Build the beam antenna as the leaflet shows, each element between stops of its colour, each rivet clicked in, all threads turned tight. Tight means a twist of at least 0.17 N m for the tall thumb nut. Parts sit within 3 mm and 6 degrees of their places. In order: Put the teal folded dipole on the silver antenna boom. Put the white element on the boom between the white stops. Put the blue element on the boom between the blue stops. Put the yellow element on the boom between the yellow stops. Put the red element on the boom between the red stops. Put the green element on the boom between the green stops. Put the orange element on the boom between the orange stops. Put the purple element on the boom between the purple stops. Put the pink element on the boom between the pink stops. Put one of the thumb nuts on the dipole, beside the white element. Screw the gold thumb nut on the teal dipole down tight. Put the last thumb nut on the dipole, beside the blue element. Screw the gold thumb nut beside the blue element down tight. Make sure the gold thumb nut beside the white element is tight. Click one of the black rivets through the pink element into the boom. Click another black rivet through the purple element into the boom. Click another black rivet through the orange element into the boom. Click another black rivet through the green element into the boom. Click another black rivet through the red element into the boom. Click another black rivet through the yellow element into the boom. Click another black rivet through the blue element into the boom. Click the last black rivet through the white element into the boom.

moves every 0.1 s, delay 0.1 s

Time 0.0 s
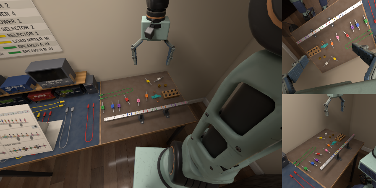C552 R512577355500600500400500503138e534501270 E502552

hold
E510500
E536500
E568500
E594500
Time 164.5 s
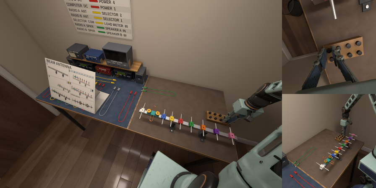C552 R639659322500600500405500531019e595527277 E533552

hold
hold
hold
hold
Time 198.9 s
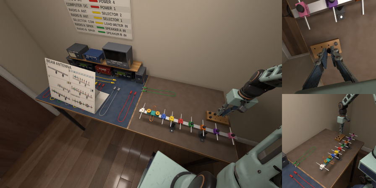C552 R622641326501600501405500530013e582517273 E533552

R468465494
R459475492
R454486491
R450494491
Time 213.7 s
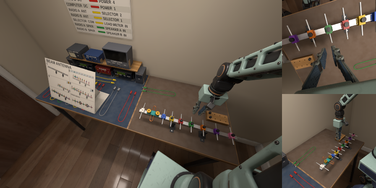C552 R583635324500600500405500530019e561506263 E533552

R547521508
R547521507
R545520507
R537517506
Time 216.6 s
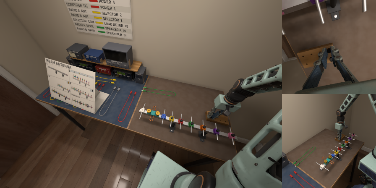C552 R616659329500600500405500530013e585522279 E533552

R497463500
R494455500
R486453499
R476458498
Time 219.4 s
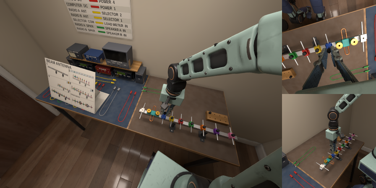C552 R534631321500600500405500530013e547502257 E533552

R500509501
R500509500
R500509500
R500510501
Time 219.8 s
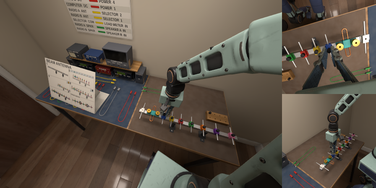C552 R534635321500600500405500530013e547503260 E533552

R500510500
R500509500
R500509500
R500510500
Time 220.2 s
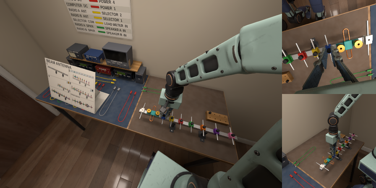C552 R534639321500600500405500530013e548504263 E533552

R500512500
R500513501
R500514501
R500512501
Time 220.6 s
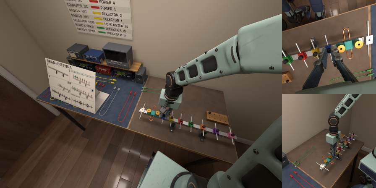C551 R534640322500600500405500530013e548504265 E533552

R500505501
R500500500
R500498500
hold
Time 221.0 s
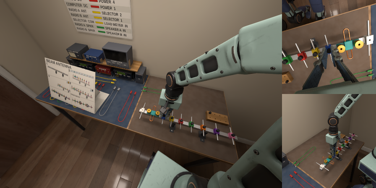C552 R534639321500600500405500530013e548504263 E533552

hold
R500500500
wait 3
R500500500500500500510
R500500500500500500506
hold
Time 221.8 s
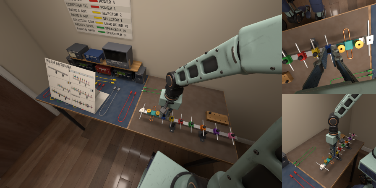C552 R534640321500600500405500530017e548504264 E533552

hold
R500499500
R500491500
R500479500
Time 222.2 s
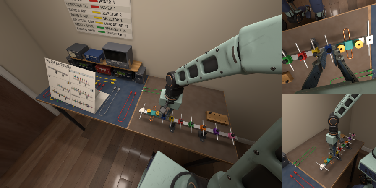C552 R534639321500600500405500530019e548504263 E533552

R504465501
R509457502
R520460503
R531471505
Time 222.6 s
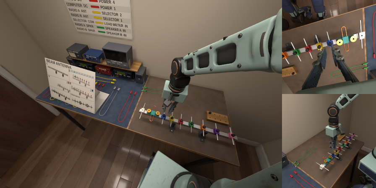C552 R537623322500600501405500530019e546501253 E533552

R541488508
R548501509
R550511508
R549516508
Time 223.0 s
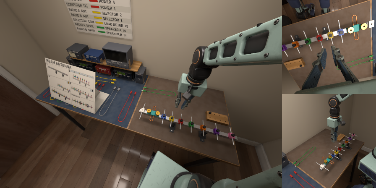C552 R552619325499600500405499530019e548501251 E533552

R547519509500500499500
R546521508
R545522508
R546522508
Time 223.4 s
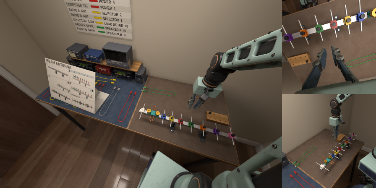C552 R573627328499600500405499530019e556504260 E533552

R546522508
R545522508
R545523508
R546523508
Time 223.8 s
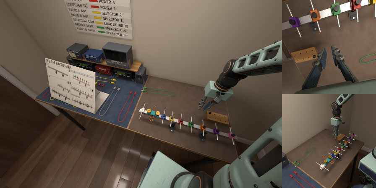C552 R595638333499600500405500530019e567510270 E533552

R544522508
R543521508
R534516506
R523511504
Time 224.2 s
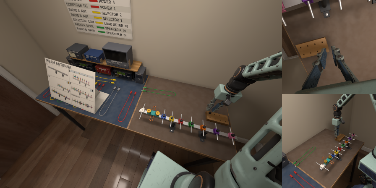C552 R614647336499600500405499530019e580519278 E533552

R511505502
hold
R500500500
hold
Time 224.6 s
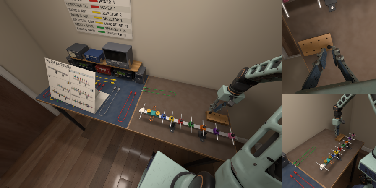C552 R619649337500600500405500530019e584522280 E533552

hold
R500506501
R500512501
R500516500
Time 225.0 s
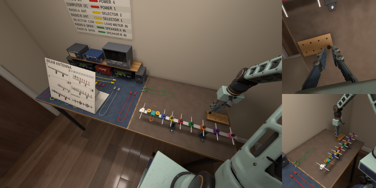C552 R619651337500600500405500530019e584522281 E533552

R500516499
R500514500
R500511500
R500507500
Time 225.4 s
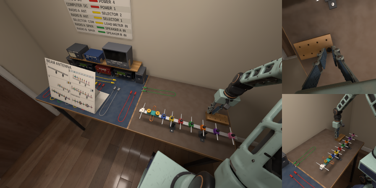C552 R619657337500600500405500530019e586526283 E533552

hold
hold
R500500500500500500480
hold
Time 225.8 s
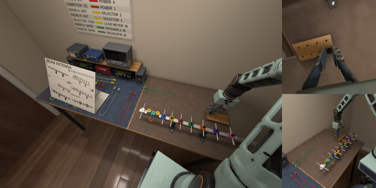C552 R619659337500600500405500530019e586526284 E533552

hold
hold
hold
hold
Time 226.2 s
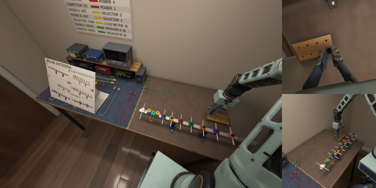C552 R619659337500600500405500530013e586526284 E533552

hold
hold
R500488500
R499475500
R498462500
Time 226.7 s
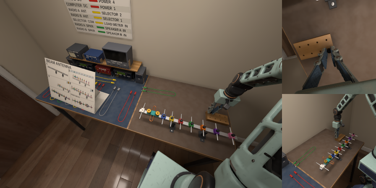C552 R618655337500600500405500530013e586526283 E533552

R496455500
R488452499
R477455499
R464464499
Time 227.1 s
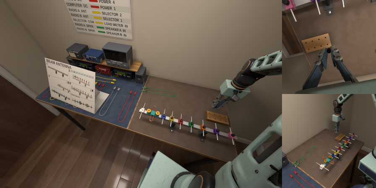C552 R616639337500600501405500530013e579517276 E533552

R456476498
R452488498
R449495498
R448499498
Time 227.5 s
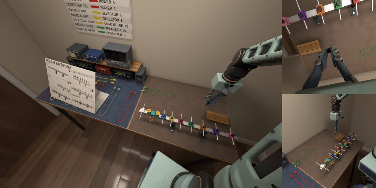C552 R595627336501600500405500530013e567509269 E533552

R448500498
R447500498
R447500498
R447500498
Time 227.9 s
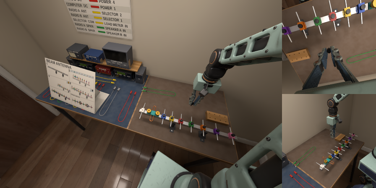C552 R575627335501600500405501530013e558506265 E533552

R449500498
R447500498
R447500498
R447500498
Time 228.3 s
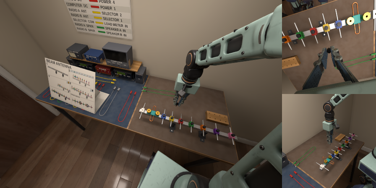C552 R553627334501600500405501530013e551504263 E533552

R448500498
R448501498
R448501498
R447502498
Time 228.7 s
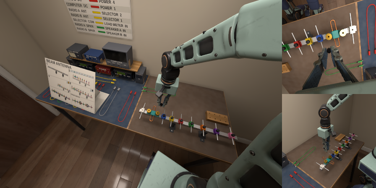C552 R530627332501600500405501530013e546504264 E533552

R449503497
R455504498
R466505499
R480508500
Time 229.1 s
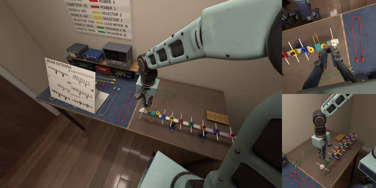C552 R506628331501600500405501530013e541506268 E533552

R491510500
hold
R500502500
hold
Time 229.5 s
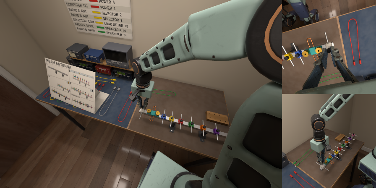C552 R502631331500600500405500530013e539507272 E533552

hold
R500504500
R500507500
R500508500
R500508500
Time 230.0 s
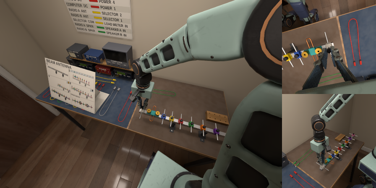C552 R502633331500600500405500530013e539508273 E533552

R500509501
R500510501
R500510500
R500510500
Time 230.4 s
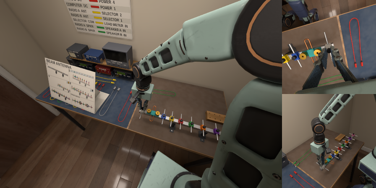C552 R502637331500600500405500530013e538509275 E533552

R500510500
R500511500
R500514500
R500515500
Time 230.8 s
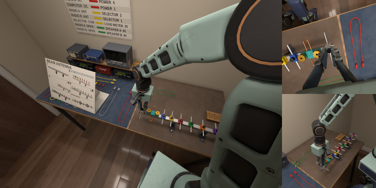C551 R502639332500600500405500530013e538510277 E533552

R500515500
R500513500
R500506500
R500499500
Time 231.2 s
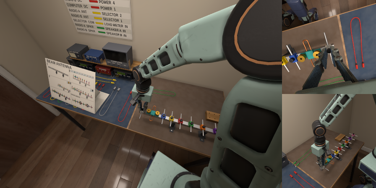C551 R502640332500600500405500530013e537510278 E533552

R499498500
hold
hold
R500500500
hold
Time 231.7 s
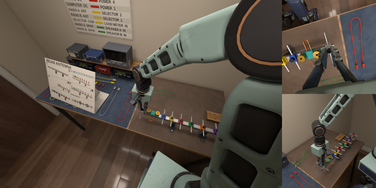C552 R502640331500600500405500530013e538510277 E533552

hold
hold
R500500500500500500510
R500500500500500500506
hold
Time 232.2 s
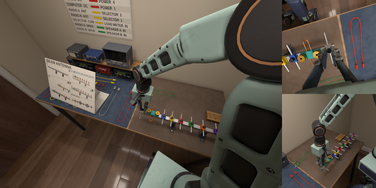C552 R503640331500600500405500530019e538510277 E533552

hold
R500496500
R500486500
R500473498500500500540
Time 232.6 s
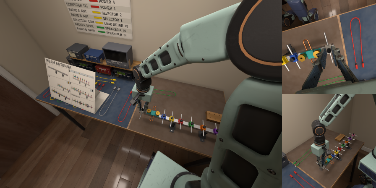C552 R503639331500600500405500530019e538510276 E533552

R502462494
R505457489
R507457485
R507464484
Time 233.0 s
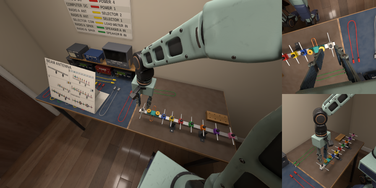C552 R503624328500600500405500530038e540505265 E533552

R505474487
R503485492
R502494497
hold
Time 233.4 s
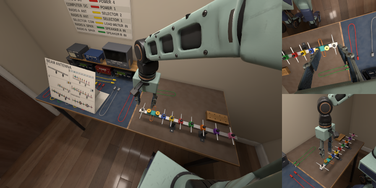C552 R506611323500600500405500530059e541502253 E533552

hold
R500500500
hold
hold
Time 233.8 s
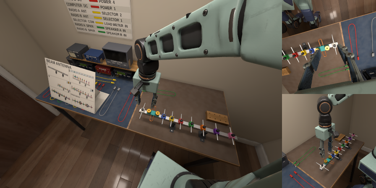C552 R506612323500600500405500530059e541501253 E533552

hold
hold
hold
hold
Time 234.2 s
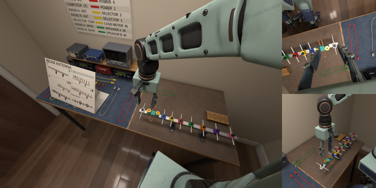C552 R506611323500600500405500530059e541501253 E533552

hold
hold
hold
hold
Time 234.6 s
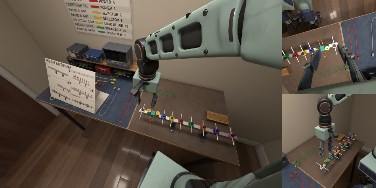C552 R506611323500600500405500530059e541501253 E533552

done
